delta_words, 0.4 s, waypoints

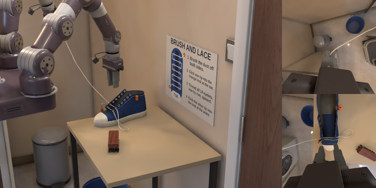R -132 593 1741, -1 100 5, 66 4 -75, 26. L -452 407 2084, 13 93 36, 7 35 -93, 2. Base. Camera 782, 0 35 94, 100 1 0

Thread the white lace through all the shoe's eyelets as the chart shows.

R right 5 down 8 near 3 tipaway 9 ccw 31 tipright 2 L left 71 up 79 away 66 tipaway 13 ccw 14 tipright 2 close 2 B500500500
